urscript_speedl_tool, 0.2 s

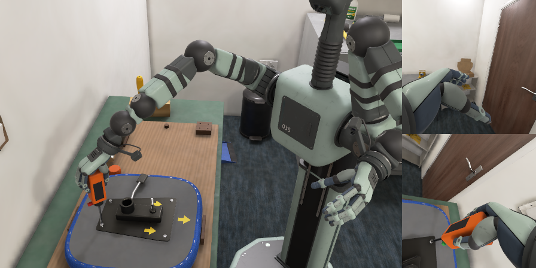R -288 742 787, -9 100 -2, -81 -9 -58, 36, tips 12 7 105, 17 56 105, 4 56 105, -11 56 102. L 243 523 531, -88 47 -7, 5 23 97, 81, tips 13 10 103, 18 -89 104, 3 -89 105, -11 -90 102. Base. Camera 992, 1 58 82, 100 -2 0

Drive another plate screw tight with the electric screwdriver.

speedl(in_tool([0.001, -0.004, 0.030, 0.00, 0.00, 0.00]), a=5) # right
rq_move(188) # right
set_thumb([0.000, 0.000, 0.000]) # right
set_index([0.000, 0.000, 0.000]) # right
set_middle([0.000, 0.000, 0.000]) # right
set_ring([0.000, 0.000, 0.000]) # right
speedl(in_tool([0.000, 0.000, 0.000, 0.00, 0.00, 0.00]), a=5) # left
rq_move(0) # left
set_thumb([0.000, 0.000, 0.000]) # left
set_index([0.000, 0.000, 0.000]) # left
set_middle([0.000, 0.000, 0.000]) # left
set_ring([0.000, 0.000, 0.000]) # left
set_base([0.000, 0.000, 0.00])
